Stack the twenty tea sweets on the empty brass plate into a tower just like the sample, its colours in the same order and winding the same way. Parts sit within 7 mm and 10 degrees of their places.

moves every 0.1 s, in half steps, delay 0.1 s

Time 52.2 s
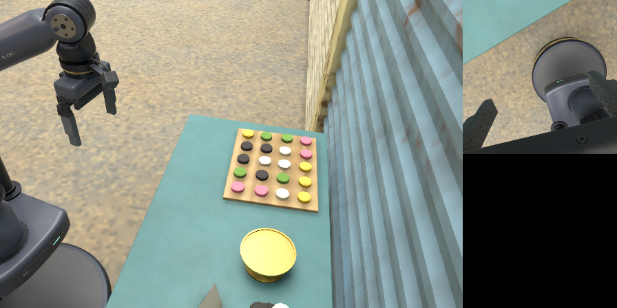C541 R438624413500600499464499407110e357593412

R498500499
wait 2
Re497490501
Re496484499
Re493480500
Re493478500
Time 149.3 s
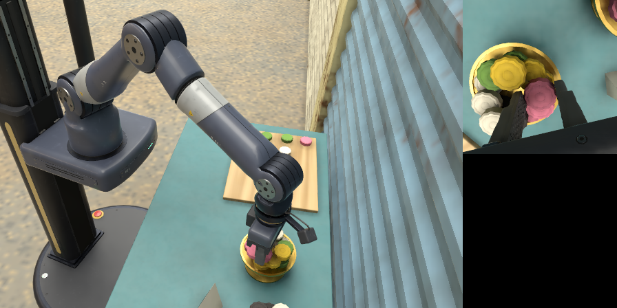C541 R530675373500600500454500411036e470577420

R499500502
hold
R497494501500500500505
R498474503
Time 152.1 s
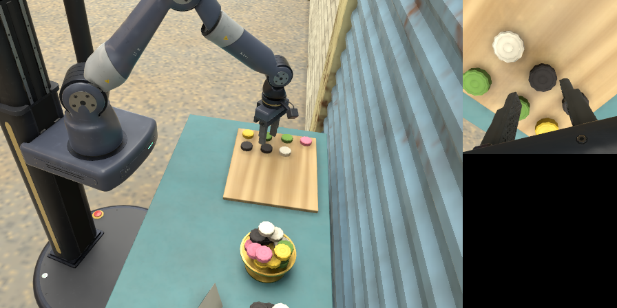C541 R540685490500600500437500423048e478569477

R503510557500504500500
R501502527
hold
R498498499
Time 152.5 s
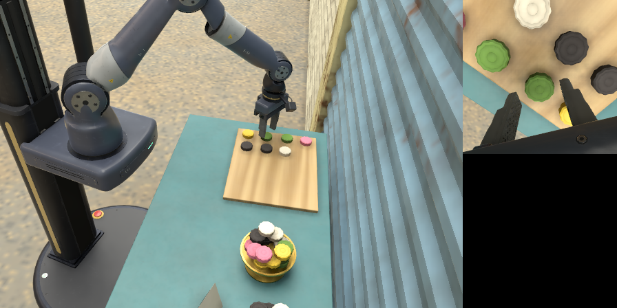C541 R541687498500600499435499424048e479571481

hold
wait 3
R498498496
hold
hold
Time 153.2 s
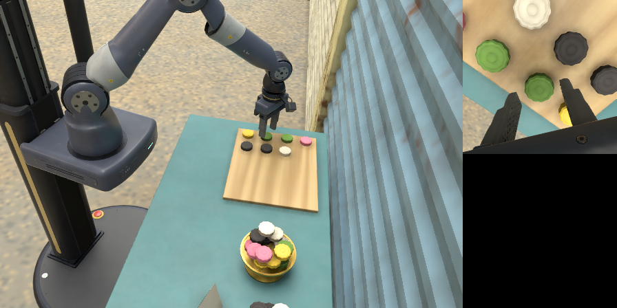C541 R541687497500600500435500424048e479571481

hold
R497516501
R499530502501500498494
R499524502
R498510499
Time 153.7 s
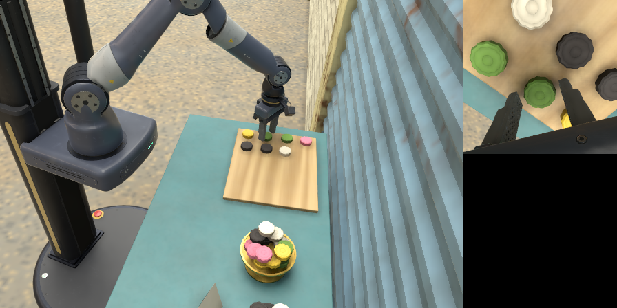C541 R541691498500600500435500424043e480573482

hold
hold
R498498499500500500492
hold
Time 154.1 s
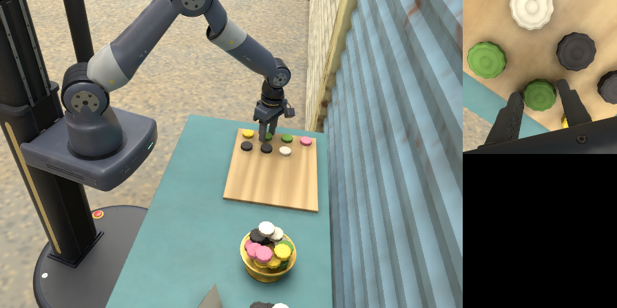C541 R541692498500600500435500424038e481573482

R497494498
R498476492500500500497
R499456480
R499444454500504500500
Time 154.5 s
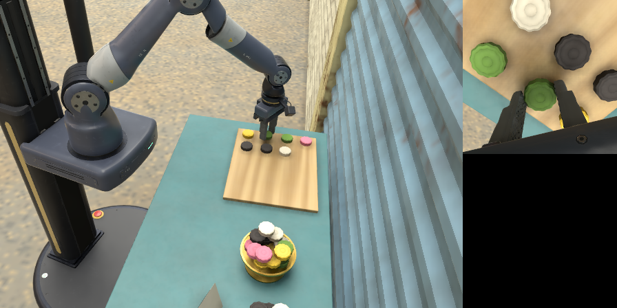C541 R541689497500600500435500424036e480572481

R498444430500508500500
R498450411500510500500
R499456399500512500500
R498466394500512500500
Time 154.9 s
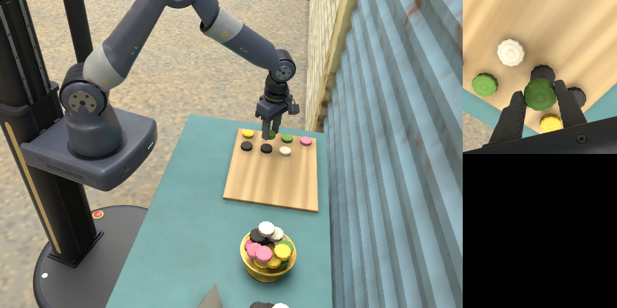C541 R541676477500600500430500429036e474565470

R499474392500510500500
R499478392500510500500
R500480390498510499500
R498482389497512501500
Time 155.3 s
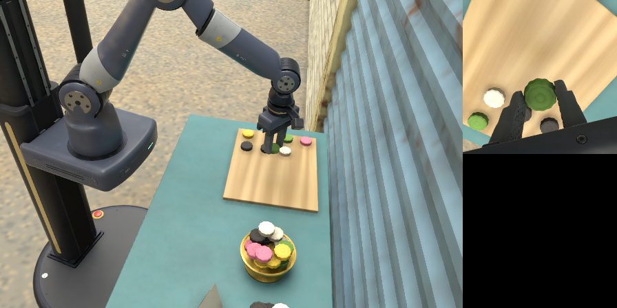C541 R541671453500600500424501435036e471563459

R499486387499512502500
R500490390500510500500
R500490390498510499500
R498492389498510499500
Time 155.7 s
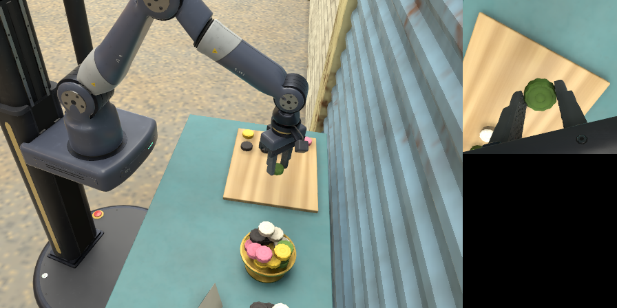C541 R541669432500600500420500440036e471564451

R498494389500510500500
R499496387500512500500
R500498390498512499500
R499500395498510499500
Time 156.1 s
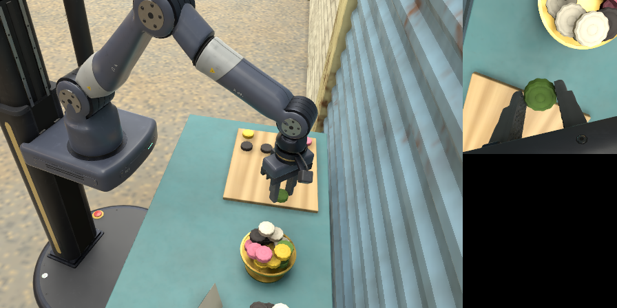C541 R541668404500600500414500448036e473570437

R499502399500510500500
R500502416500510500500
R499502440498508499500
R498500470
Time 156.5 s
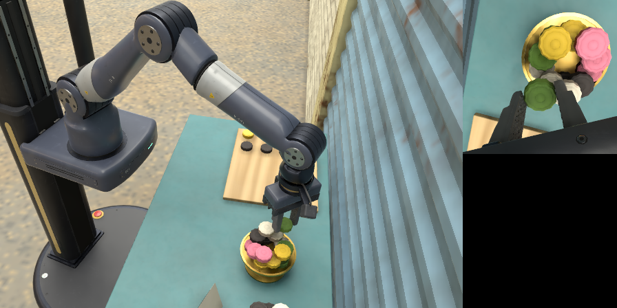C541 R542669387500600501411500454036e474576428

R498500492
hold
hold
hold
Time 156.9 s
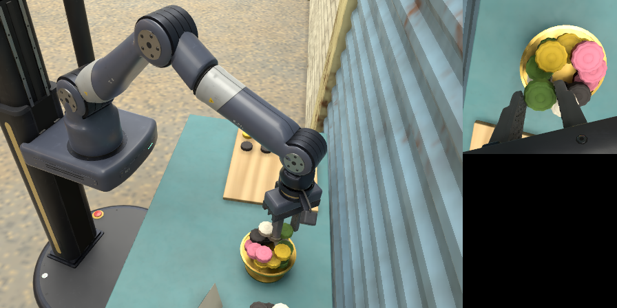C541 R541669385500600500411500455036e475577427

hold
R501498503
hold
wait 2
R497510501
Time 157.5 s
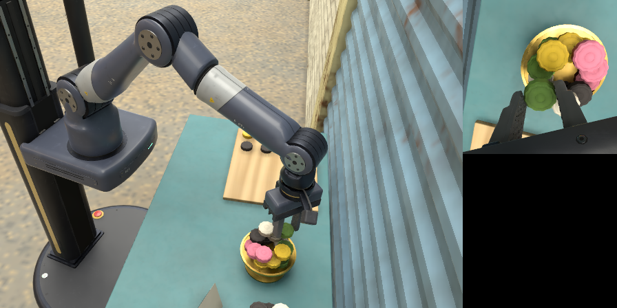C541 R542669385500600500411500455036e475577427

R497522501
R497526501
R497520501
R497510501
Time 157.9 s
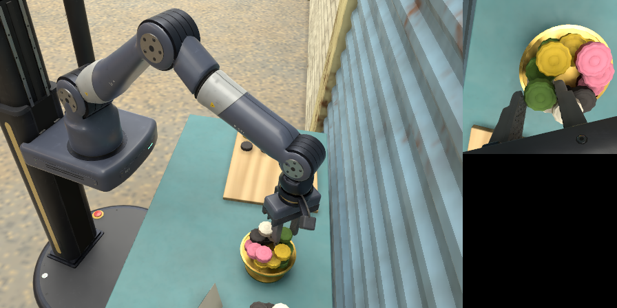C541 R542674385500600500411500455036e476578426

R497502501500500500507
hold
hold
hold
R499496502500500500505
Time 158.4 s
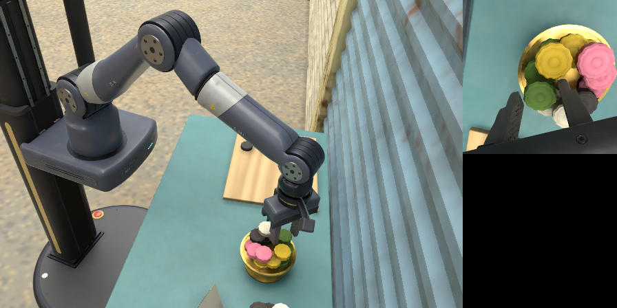C541 R542675385500600500411500455043e476579426

R498476503
R496450507500502500500
R494428520500506500500
R492420538500510500500
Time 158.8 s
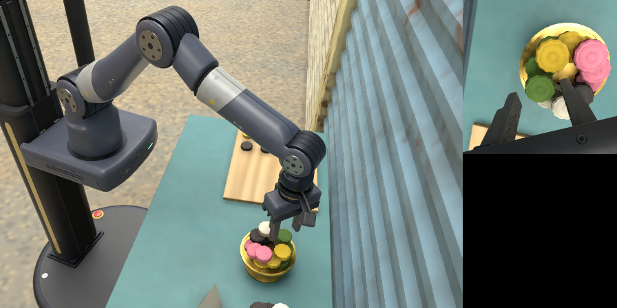C541 R541669386500600500410500455048e475577427

R487432568500512500500
R482456591500512500500
R481484602502514501500
R479506606502514501500
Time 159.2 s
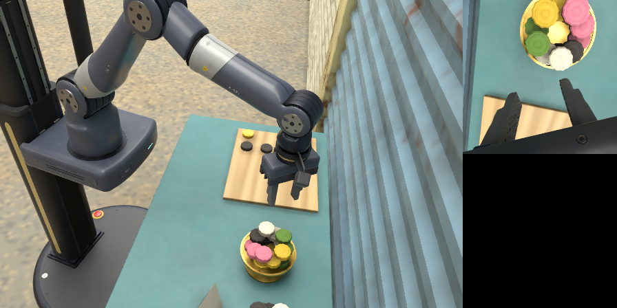C541 R539655402501600500407500464048e467564439

R480522604500512500500
R479530606500512500500
R480538601502514501500
R481542600502514501500
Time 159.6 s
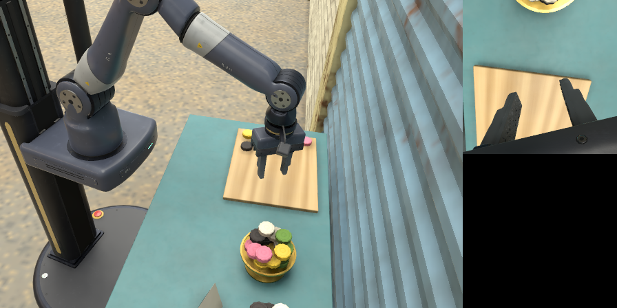C541 R534661425500600500403500474048e464559450

R482544598500512500500
R482544598500512500500
R482546598501512498500
R480546597501512498500
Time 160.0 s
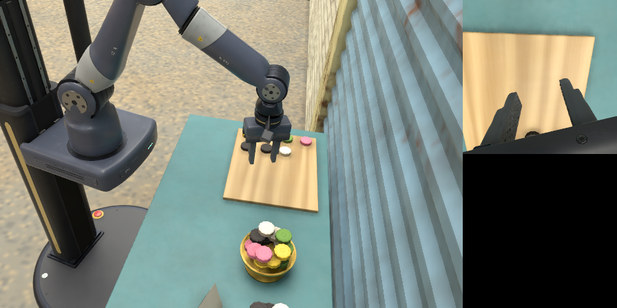C541 R531670445500600499402500482048e465558456

R480546597502514501500
R483544596502514501500
R483542596500512500500
R482536591500512500500
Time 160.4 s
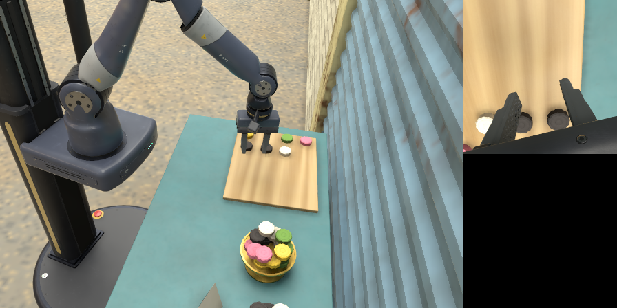C541 R527680466500600500400500492048e468560466

R485526574503510499500
R488514555503508499500
R491506528
R496500507500502500500
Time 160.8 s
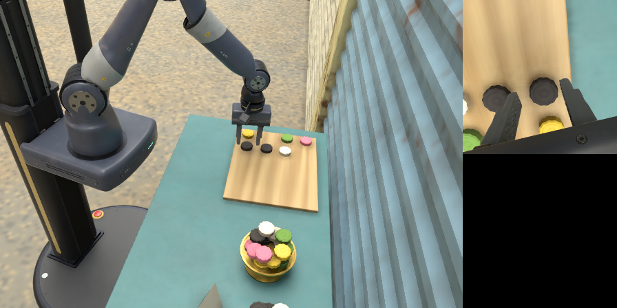C541 R524686483500600500400500500048e470562474

R498498499
hold
hold
hold
R498498496
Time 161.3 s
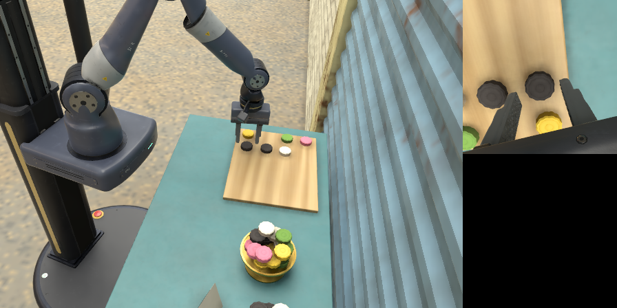C541 R524687485500600500400500501048e470562475

hold
R499500497
R499500497
hold
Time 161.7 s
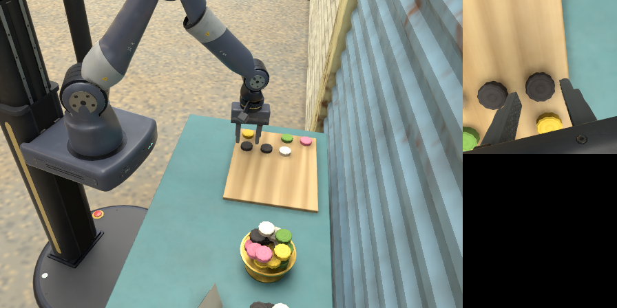C541 R524687484500600500400500501048e470562475

hold
R497514501
R497530501500500500494
R498526499
R498512499
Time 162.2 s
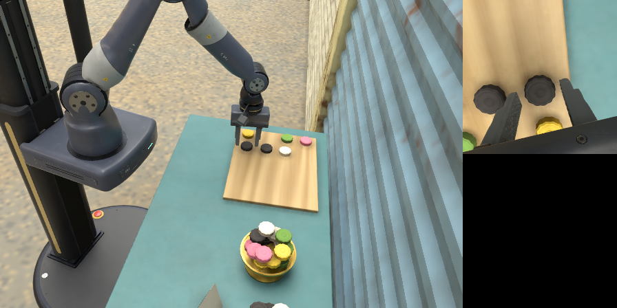C541 R524691484500600500400500501042e473565475

R498502499501500498500
hold
hold
R498498499500500500492
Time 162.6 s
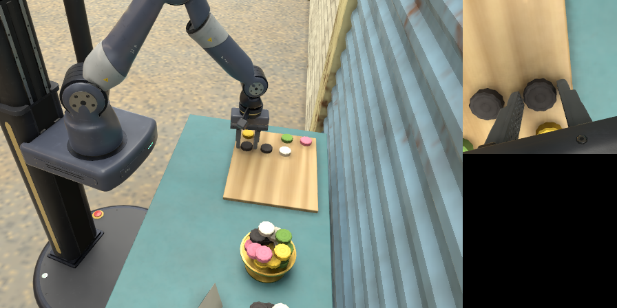C541 R524692484500600500400500501042e473565475

hold
hold
hold
R498496496
R498482484500500500497
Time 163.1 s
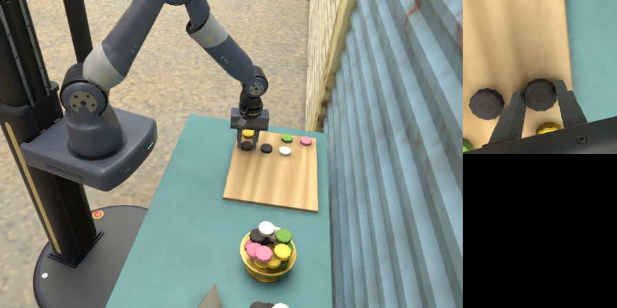C541 R524692484500600500400500501037e473565475

R498466466500500500497
R499458440500502500500
R498460418500504500500
R497464405500504500500
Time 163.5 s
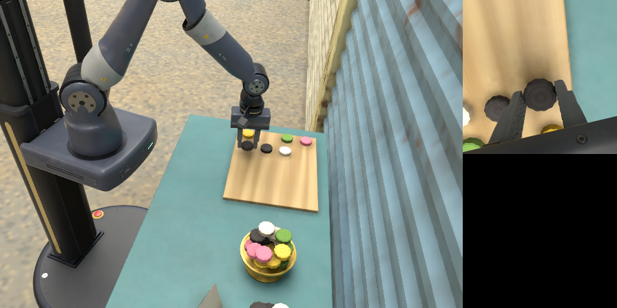C541 R524685474500600500400500502037e468560468

R499466399500504500500
R499468395500504500500
R500470393500504500500
R499474392498504499500
